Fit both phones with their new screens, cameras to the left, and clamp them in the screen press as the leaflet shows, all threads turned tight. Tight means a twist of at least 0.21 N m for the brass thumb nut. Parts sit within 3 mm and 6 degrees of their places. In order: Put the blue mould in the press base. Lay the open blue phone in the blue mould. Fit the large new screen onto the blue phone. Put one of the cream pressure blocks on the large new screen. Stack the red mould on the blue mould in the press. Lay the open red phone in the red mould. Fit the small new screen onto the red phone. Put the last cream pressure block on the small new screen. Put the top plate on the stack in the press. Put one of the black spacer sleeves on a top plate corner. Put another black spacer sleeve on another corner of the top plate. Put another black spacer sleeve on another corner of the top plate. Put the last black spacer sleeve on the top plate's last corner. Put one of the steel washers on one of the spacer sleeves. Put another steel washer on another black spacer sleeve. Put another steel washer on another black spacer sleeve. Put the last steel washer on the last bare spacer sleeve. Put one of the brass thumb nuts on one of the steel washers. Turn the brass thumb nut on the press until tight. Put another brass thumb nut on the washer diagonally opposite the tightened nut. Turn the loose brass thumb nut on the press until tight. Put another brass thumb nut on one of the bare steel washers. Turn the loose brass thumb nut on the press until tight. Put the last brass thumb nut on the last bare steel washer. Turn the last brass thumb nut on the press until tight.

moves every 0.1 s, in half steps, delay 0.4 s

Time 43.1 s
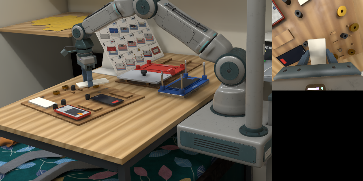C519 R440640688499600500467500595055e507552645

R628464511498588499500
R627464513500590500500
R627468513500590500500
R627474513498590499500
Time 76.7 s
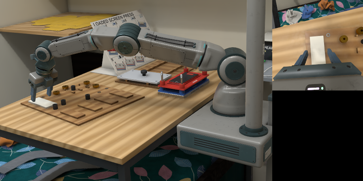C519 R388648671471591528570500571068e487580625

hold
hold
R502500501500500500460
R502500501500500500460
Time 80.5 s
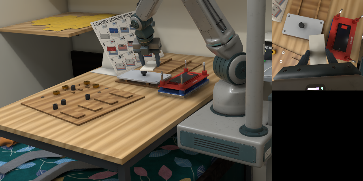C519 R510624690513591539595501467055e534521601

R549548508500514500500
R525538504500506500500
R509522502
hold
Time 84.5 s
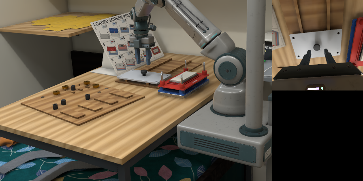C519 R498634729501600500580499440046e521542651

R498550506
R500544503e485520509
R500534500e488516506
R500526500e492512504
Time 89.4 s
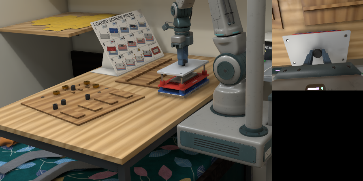C519 R541626694500600501559499581029e563514627

R499532502
hold
hold
hold
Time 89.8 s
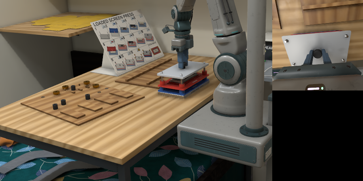C519 R541634694500600501559499581029e558516632

R500500500499500502521
hold
hold
hold
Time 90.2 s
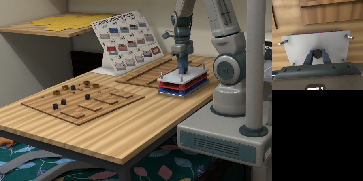C519 R541636694501600502559498581029e558516632

R498490499
R494470498
R477454494
R447450489
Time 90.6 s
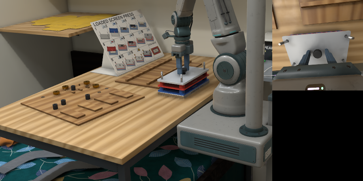C519 R541636694500600501559499581050e558516632

R415462485
R391478481
R379496476498498499480
R373508477e434518504
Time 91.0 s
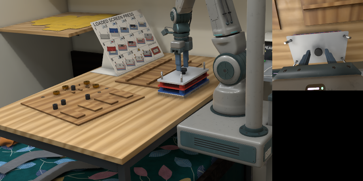C519 R539630694500600501559499581050e560515629

R372516476
R372520476
R374524475
R374524475
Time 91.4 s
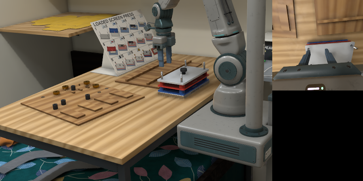C519 R518625690500600501558499581043e555516628

R374524475
R374524475499498502500
R376524477
R375524478
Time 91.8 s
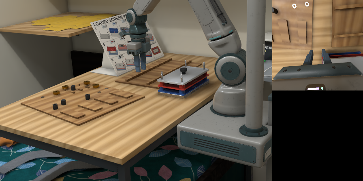C519 R492629685501600501558499581030e539521629

R376524477
R380524478
R401520481
R431514487
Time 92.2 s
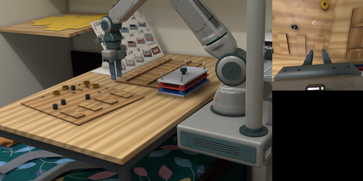C519 R466634680501600500558500582030e523531631

R462506493
R484502498
hold
hold
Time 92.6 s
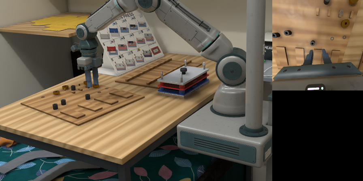C519 R441639676501600500558500582030e508545632

hold
hold
R500520503
R500542503
R502552501e484520498
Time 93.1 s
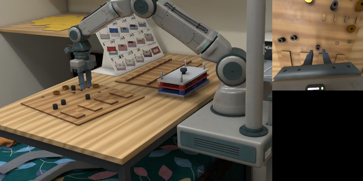C519 R436640675500600500558500582030e505548632

R500544500
R500532500
R502526501
R502514501
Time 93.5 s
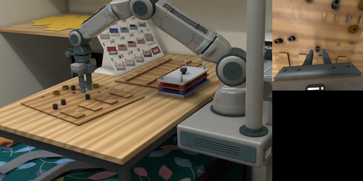C519 R436646675500600500558500582030e504549632

hold
hold
R500498500500498500470
hold
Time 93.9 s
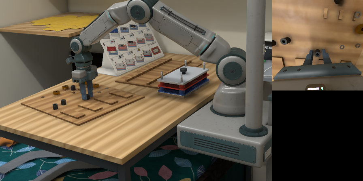C519 R437653675500600500558500582030e502553632

R500500500
hold
hold
hold
R500486500
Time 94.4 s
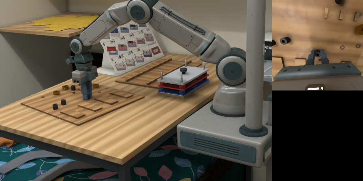C519 R437653675500600500557500582019e502553633

R503472500
R516462500500502500500
R536462503500504500500
R566458506500506500500
R594456510500508500500
R614456510500510500500
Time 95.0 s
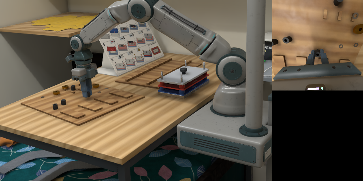C519 R438648675500600500557500582019e504550632

R622460509500512500500
R624462511498512499500
R624460511500512497500
R624460511500512497500
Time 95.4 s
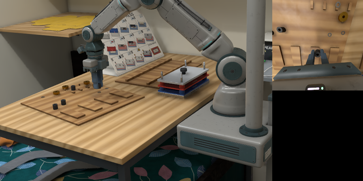C519 R455639677499600500562500579019e516536630

R624460511500512497500
R624460511498512499500
R621462511498512499500
R615466509500510500500
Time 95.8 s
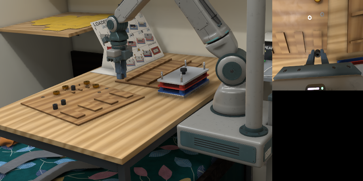C519 R478632678500600500567500574019e529526628

R602474509501508498500
R573486507500506497500
R542496505500504497500
R518500504
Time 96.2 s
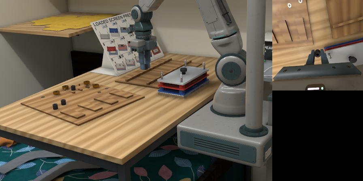C519 R503624680499600500573501568019e548517624

hold
hold
hold
R500510500
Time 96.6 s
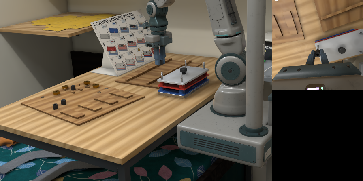C519 R516622681500600500576500565019e559514622

R501520498
R501526498
R500526500
R500524500
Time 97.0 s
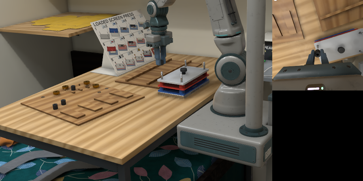C519 R517622681500600500576500565019e559514622

R500522500
R500522500
R502526501
R500532500
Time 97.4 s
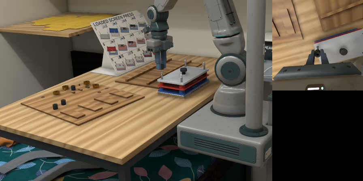C519 R517627681500600500576500565019e557514623

R500534500
R500528500
R500520500
R500510500
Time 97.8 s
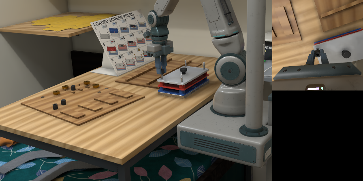C519 R517632681501600500576500565019e553515625

hold
hold
R500502500500500500510
hold
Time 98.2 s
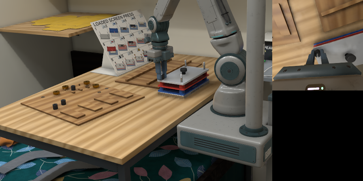C519 R517637681500600500576500565019e549517627

hold
hold
R500486500
R500462500
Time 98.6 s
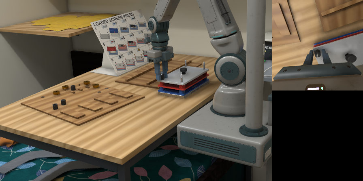C519 R517638681500600500576500565029e549517627

R492444504502500501500
R478438506502498501500
R448454515503496502500
R415482525506492505500e456512504
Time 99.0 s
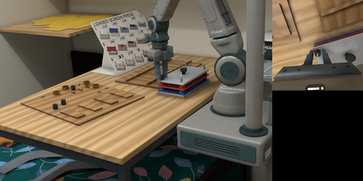C519 R517636681500600500576500565029e550517627

R389506532508490509500e428524515
R374516534508488509500
R373520535508488509500
R370522536510488510500
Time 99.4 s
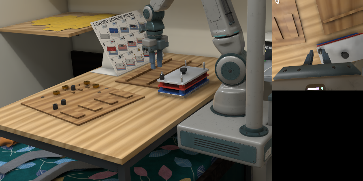C519 R507625684498600503574500567029e551516625

R369522537510490510500
R369520537509488512500
R369520537509488512500
R370520536510488513500
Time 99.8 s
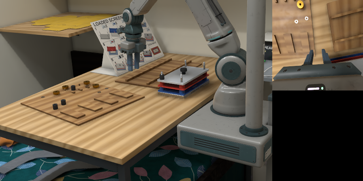C519 R484628690493599508569500573029e538521628

R370522536510488513500
R370522536509488512500
R372520537509490512500
R376518535507490513500
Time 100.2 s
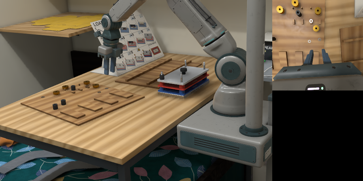C519 R453633699484598513562500579029e519536636

R395516530507490511500
R426512523504494508500
R457506512503496505500
R482502506
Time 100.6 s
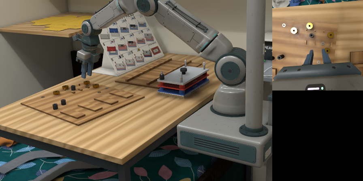C519 R430637705476596517556500583029e509548641

hold
hold
R502498501
hold
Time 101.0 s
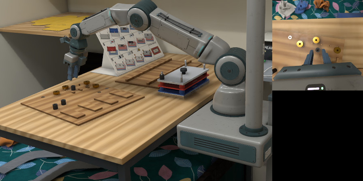C519 R416639709471594518553500585029e502562647

hold
R502498501
hold
hold
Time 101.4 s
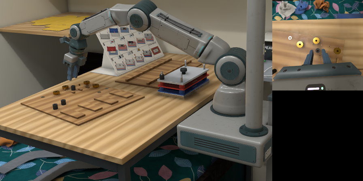C519 R416639709471594518553500585029e501563647

hold
R497522500
R496544499
R497552500
R499544502
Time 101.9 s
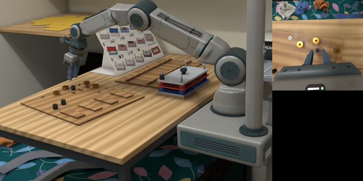C519 R416639709471594518553500585029e502562647

R500534500
R498526499
hold
R500504500
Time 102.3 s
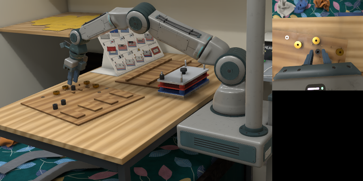C519 R416647709471594518553500585029e500566648

hold
R500500500500500500471
hold
hold
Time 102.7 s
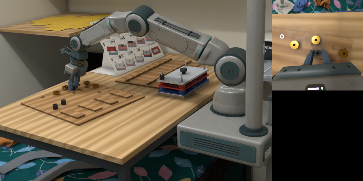C519 R416652709471594518553500585029e499568648

hold
hold
hold
R500486500
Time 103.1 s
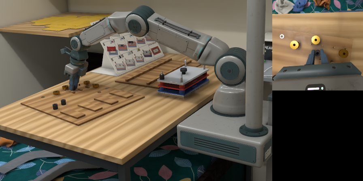C519 R416652709471594518553500585018e499568648

R503472500
R517462495500494500500
R538464487500486500500e527444488
R568464477499476502500e550414488
R597468467498466499500
R615470460498458499500
R622472458498454499500
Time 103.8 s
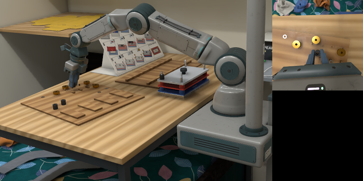C519 R418646709470594518550500587018e502561647

R623474456498454499500
R624474455498454499500
R624474455498454499500
R626474456498454499500
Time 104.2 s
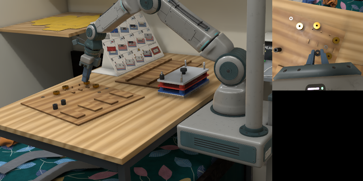C519 R435640702467594511531500595018e515545646

R626474456498454499500
R624474455498454499500
R624474455498454499500
R626474456498454499500
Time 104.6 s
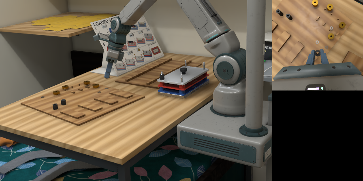C519 R464634692465594499494499600018e541526646

R626474456498454499500
R627474457498454499500
R627474457498454499500
R626474459498454499500
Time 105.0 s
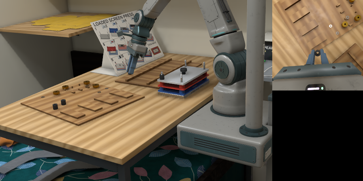C519 R486629684467594489466499594018e555519641

R619476461498456499500
R606482466498462499500
R575492475498472499500
R547500486498484499500
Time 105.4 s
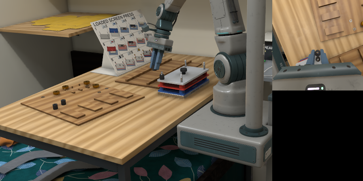C519 R512624674473594479438499578018e567514630

R521504496498492499500
hold
R500500500
hold
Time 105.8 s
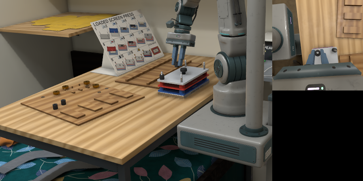C519 R533620667479594473419499559018e573511619

hold
hold
hold
hold
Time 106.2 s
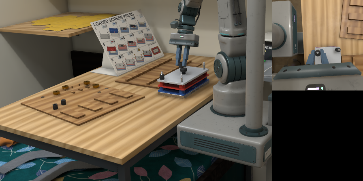C519 R536621666480594471417500556018e574511619

hold
R500510500
R500520500
R498526499
R500526500
R500524500
R500522500
R500522500
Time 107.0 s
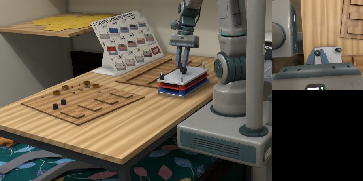C519 R536623666480594471417500556018e573512621

R500526500
R500532500
R500534500
R500528500
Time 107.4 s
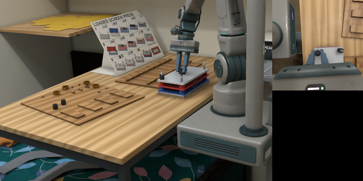C519 R536628666480594471417500556018e572512624

R500520500
R500510500
hold
hold
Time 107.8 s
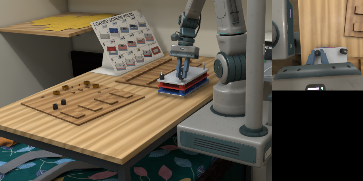C519 R536634666481594471417500556018e571513629

R499502502500500500511
hold
hold
hold
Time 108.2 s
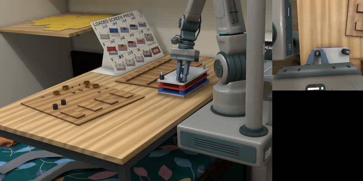C519 R536636666480594471417500556018e570514631

R501486498
R501464498
R493446499
R480438500501500498500
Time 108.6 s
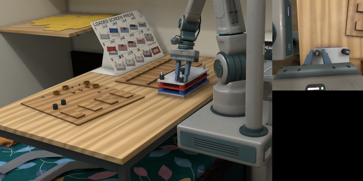C519 R536637666480594471417500556029e570514631

R453452499502500497500
R421478497505502497500
R393500497507502495500
R377512498507502495500
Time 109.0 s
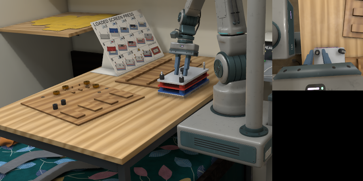C519 R535629666480594472417500556029e571513626

R373518497509502495500
R373520497509502495500
R373518497509502495500
R373518497509502495500
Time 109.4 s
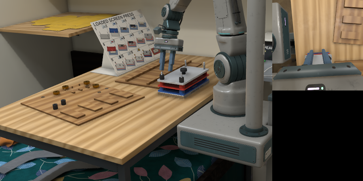C519 R517625666484596476418500557029e569512624

R373520497509502495500
R373520497508502496500
R373518500509502495500
R374518498509502495500
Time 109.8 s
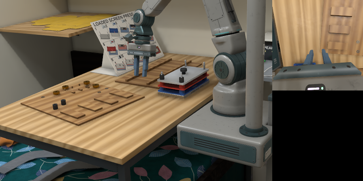C519 R491629665488598482419501558029e557517634

R373518497509502495500
R374520498509504495500
R374518498509504495500
R373518497509502495500
